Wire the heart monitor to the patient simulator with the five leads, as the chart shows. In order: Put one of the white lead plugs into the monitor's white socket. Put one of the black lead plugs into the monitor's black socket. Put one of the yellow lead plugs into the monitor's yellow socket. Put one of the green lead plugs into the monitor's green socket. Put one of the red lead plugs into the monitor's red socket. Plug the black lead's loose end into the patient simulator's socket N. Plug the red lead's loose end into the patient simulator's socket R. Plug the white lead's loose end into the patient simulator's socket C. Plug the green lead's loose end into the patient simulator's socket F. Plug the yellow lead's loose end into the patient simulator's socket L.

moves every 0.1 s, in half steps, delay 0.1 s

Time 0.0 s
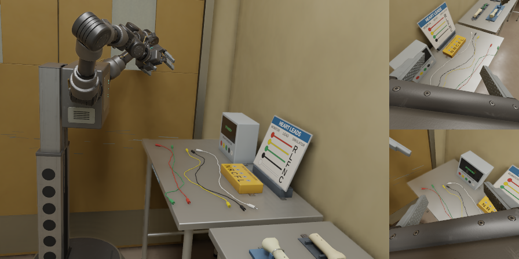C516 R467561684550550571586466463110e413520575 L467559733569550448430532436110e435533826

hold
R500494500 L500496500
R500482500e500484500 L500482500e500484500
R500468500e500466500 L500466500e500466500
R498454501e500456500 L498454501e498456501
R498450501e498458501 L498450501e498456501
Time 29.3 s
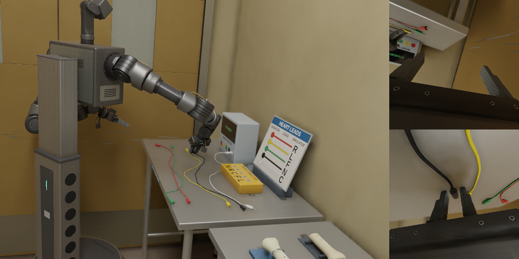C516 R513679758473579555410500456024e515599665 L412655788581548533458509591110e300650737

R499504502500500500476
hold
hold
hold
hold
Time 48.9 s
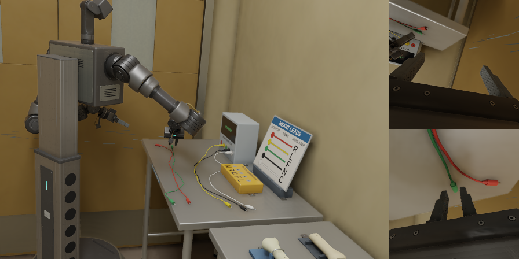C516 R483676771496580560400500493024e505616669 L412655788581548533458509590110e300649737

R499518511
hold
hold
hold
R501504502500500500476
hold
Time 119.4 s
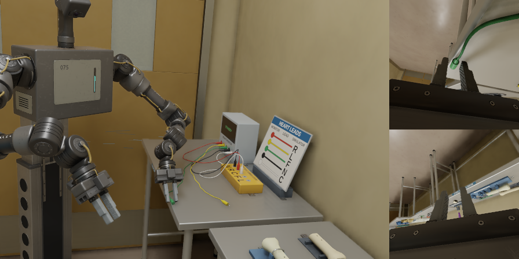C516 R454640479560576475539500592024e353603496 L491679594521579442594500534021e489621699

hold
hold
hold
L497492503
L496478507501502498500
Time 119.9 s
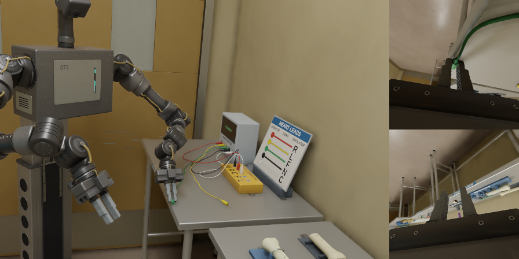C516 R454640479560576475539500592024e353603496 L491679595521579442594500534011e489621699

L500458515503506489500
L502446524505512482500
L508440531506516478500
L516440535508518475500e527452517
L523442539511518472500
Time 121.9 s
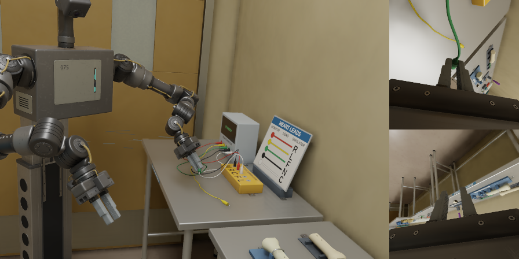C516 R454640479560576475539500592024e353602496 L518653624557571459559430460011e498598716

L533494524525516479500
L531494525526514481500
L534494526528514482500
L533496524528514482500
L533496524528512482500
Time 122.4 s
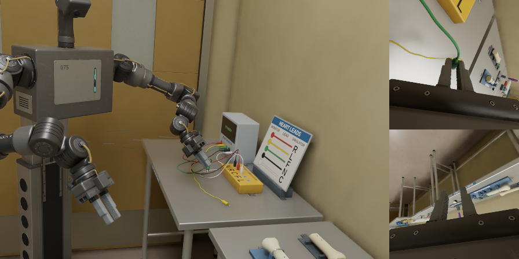C516 R454640479560576475539500592024e353602496 L527652631565569468538434436011e499595718

L534496526529512484500
L534496526529512486500
L538496527531512485500
L550500530532512487500
L563504533532514487500e501476512
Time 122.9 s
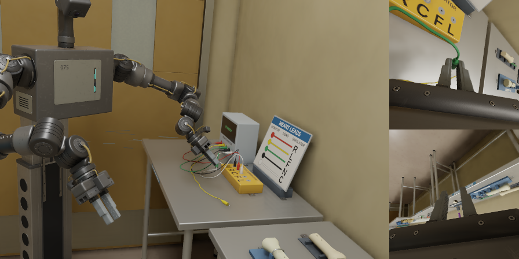C516 R454640479560576475539500592024e353602496 L537651638572566479521451416011e500593717

L574506536532514489500e504474514
L578508537532512489500e504480507
L578510537533512491500
L578508535535512491500
L570508531533510493500
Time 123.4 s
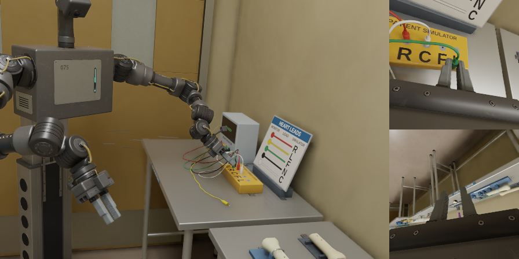C516 R454640479560576475539500592024e353602496 L558653647576564490506478403011e501587719

L561508525531510494500
L544506517524508496500
L525506510514504498500
L511502503
hold
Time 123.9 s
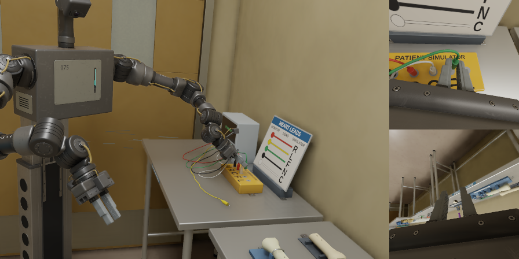C516 R454640479560576475539500592024e353602496 L571655652578562499499500400011e503587715

hold
hold
L498510499500502500500
L499518498502502499500
L499522498
L499524498
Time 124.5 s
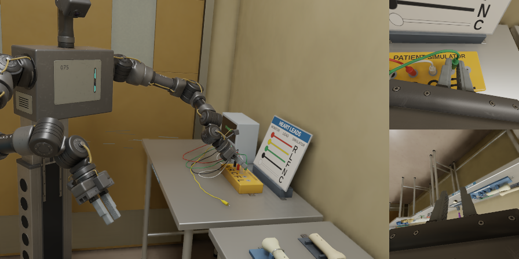C516 R454640479560576475539500592024e353603496 L571657652578562499498500400011e503587715

L499524498
L498522501
L499520502
L498522501499500502500
L498528501499502504500
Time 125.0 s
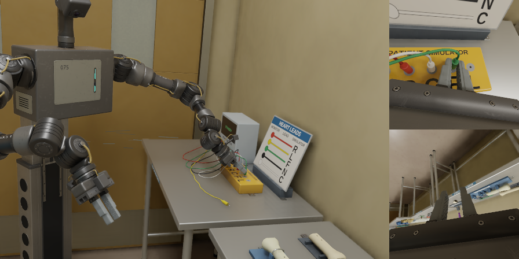C516 R454640479560576475539500592024e353602496 L571663652579561499498500400011e503590713

L498532501502502506500
L498540501502500508500
L498542501501500510500
L498536501501502510500
L498526501500502508500
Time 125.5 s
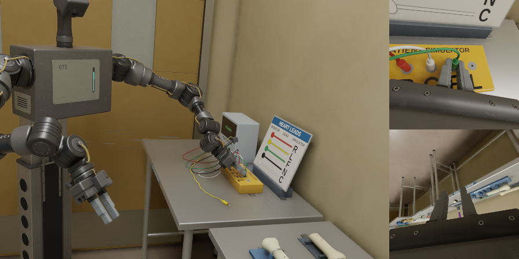C516 R453639479560576475539499592024e353602496 L571665652579561499499500400011e503591712

L498510501501502504500
L498498501501502502500
L498494501501502502500
hold
hold
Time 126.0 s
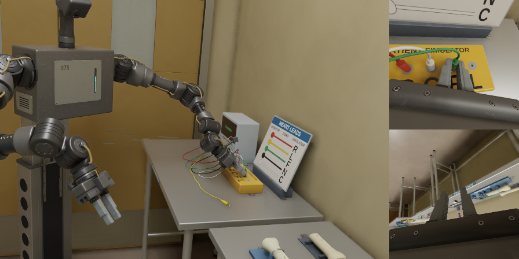C516 R454640479559576475539500592024e353603496 L571665652579562499498500400011e503591713

hold
hold
L498494501499500498513
hold
hold
hold
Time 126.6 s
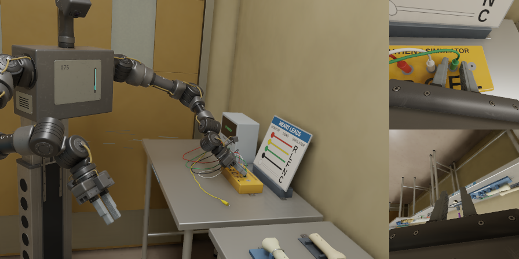C516 R454640479560576475539500592024e353602496 L571665652579561498498500400024e503590713

L498498499
L492488500498500501500
L484474500492496502500
L475462499484492502500
L468456490474490503500
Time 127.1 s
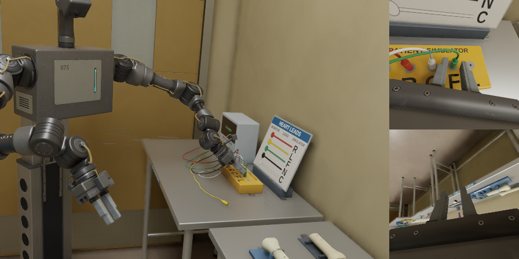C516 R454640479560576475539500592024e353602496 L569662652579562498499498400024e502589715

L467458486468486504500
L468468482465486507500
L476484480465486507500
L482496478467484507500e499500502
L485502475465484509500
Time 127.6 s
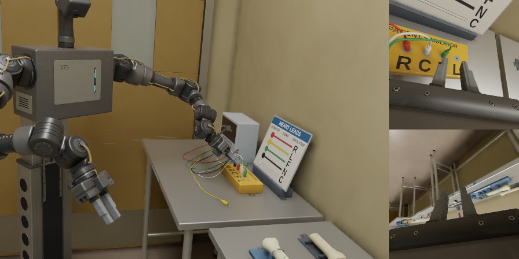C516 R454640479560576475539500592024e353602496 L561653648576564489512469406024e500588721

L486506473465484509500
L487508475468484511500
L487506476468486511500
L487506476468486511500
L486506477468484513500
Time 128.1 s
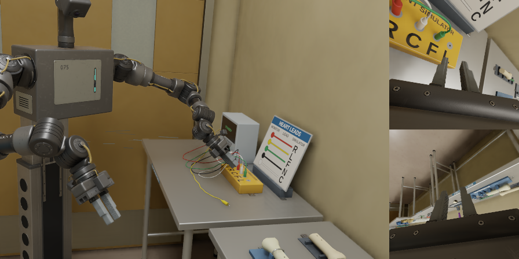C516 R454640479560576475539500592024e353602496 L557654641572566478531442425024e500590721

L485506475469484515500
L487506476469484515500
L487506476469484515500
L487506475471482516500
L485508475471482516500
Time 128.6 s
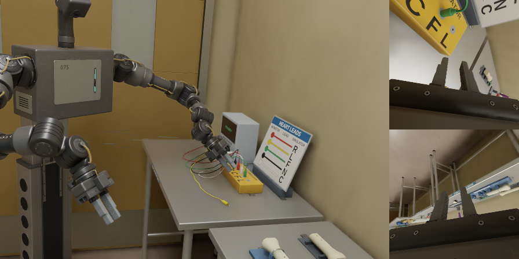C516 R454640479560576475539500592024e353602496 L554656635568567470548429448024e499593720

L485508475472484518500
L487506476472484518500
L487506476472482518500
L487506476472482520500e502506491
L487506476474482519500
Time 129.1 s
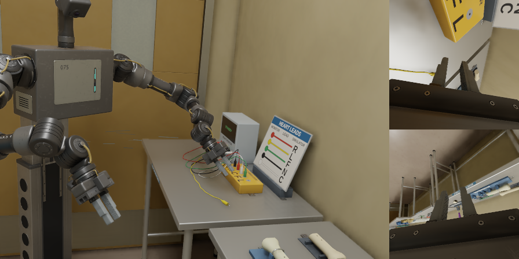C516 R454640479560576475539500592024e353602496 L550658628562569463566429477024e498596718

L487504476476482519500
L485506475477482521500
L485506475477482523500
L486506477477482523500
L487506476477482523500
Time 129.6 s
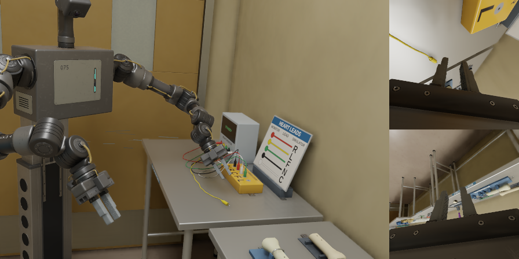C516 R454640479560576475539500592024e353603496 L546659621555572457581442506024e498599715

L487506476477482523500
L487506476479482522500
L487506476482480524500
L487506475480480524500
L487508476482480524500
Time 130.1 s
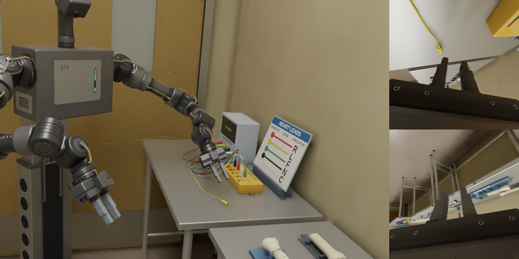C516 R454640479560576475539500592024e353603496 L543661615547573451588464531024e498603712

L486512477482480526500
L488518480484482525500
L491522484484482525500
L493522489487484520500
L497518495491488513500
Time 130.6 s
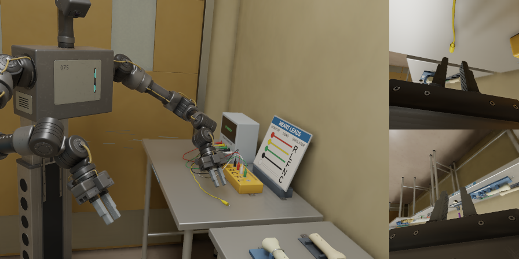C516 R454640479560576475539500592024e353603496 L539665609539575447586492551024e496608708

L499510498496494507500
L500504500
hold
hold
hold
L510522485
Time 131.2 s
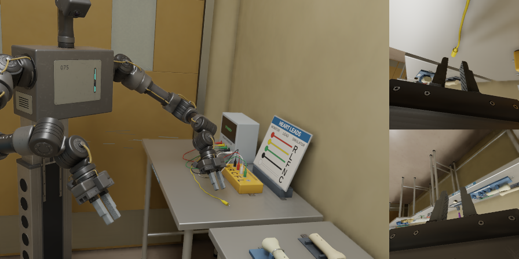C516 R454640479560576475539500592024e353603496 L539668608537575446583500556024e496610707

L521544470500502500500e502516460
L522550465500504500500
L519540472500504500500
L512530482
L508514490
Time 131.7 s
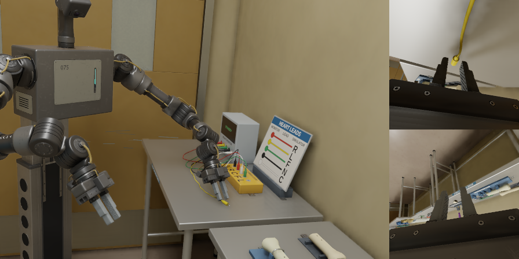C516 R454640479560576475539500592024e353602496 L543677602535576445584500554024e496614698

L505506495
hold
hold
L501504498500500500476
hold
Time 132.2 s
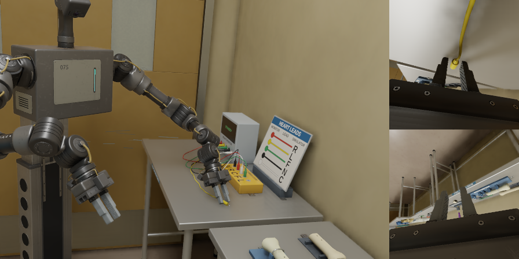C516 R454639479560576475539500592024e353602496 L544679601535576445584500554024e495614696

hold
L502504499
hold
hold
L499492504
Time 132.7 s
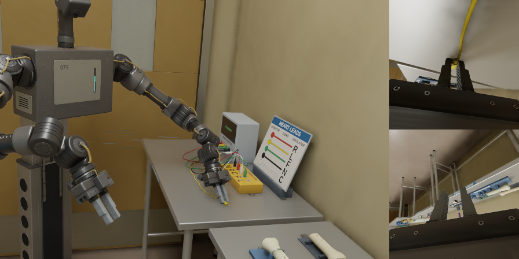C516 R454640479560576475539500592024e353603496 L544679600535575444585500553012e495614696

L496478507501502498500
L491458513506508490500
L485446521510514483500
L480440524513516478500
L478438525516518475500
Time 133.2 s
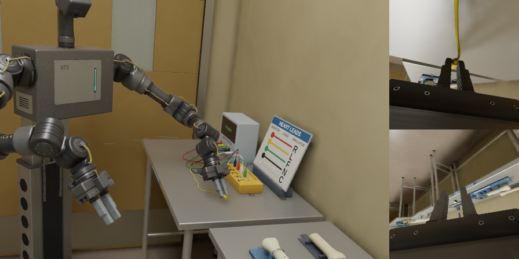C516 R454640479560576475539500592024e353602496 L543671603538575446587492549012e497611701

L478442525518520476500
L480448526518520476500
L485464521518520476500
L488480516520520476500
L489490513521520478500
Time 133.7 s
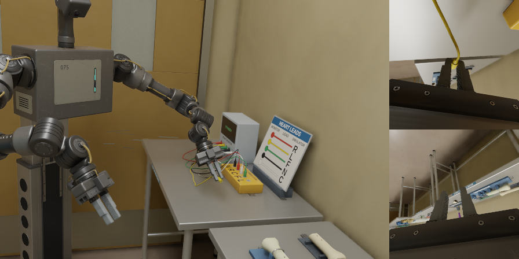C516 R454640479560576475539500592024e353602496 L537657610546574451589462526012e499602709

L491494513521518478500
L495494512521518478500
L495496514523520477500
L498496515523520479500
L498496515523518479500e508486498
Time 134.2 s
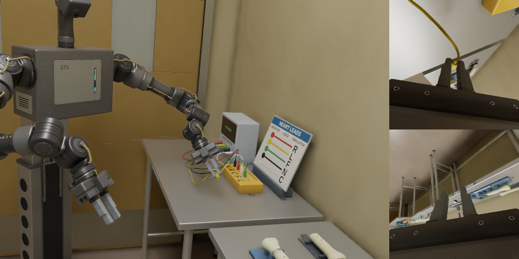C516 R454640479560576475539500592024e353602496 L535655613553573456582443503012e500601710

L500494515523518479500
L502494514526518481500
L504494514526518481500
L504496514526518483500
L504496515526516483500
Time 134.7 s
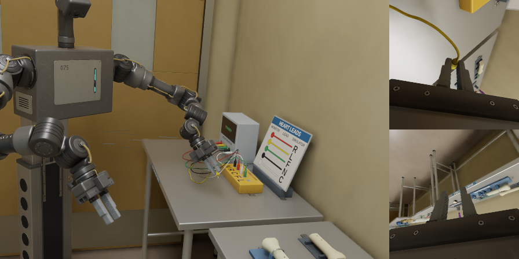C516 R454640479560576475539500592024e353603496 L535654617560571463567431475012e501598709

L506496515526516483500
L507496517529518484500
L509494518529518486500
L511494518529516486500
L513496517529516486500
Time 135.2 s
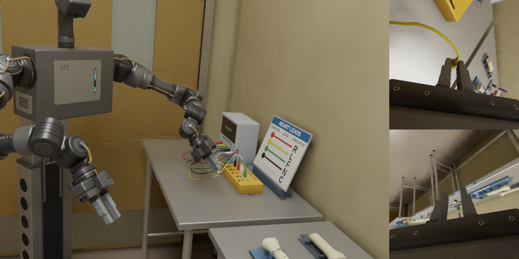C516 R454640479560576475539500592024e353603496 L537652622565570472548432444012e503595706

L515496517529518486500
L515496519530518488500
L518496520532516487500
L522496521532516489500
L537500523533516491500
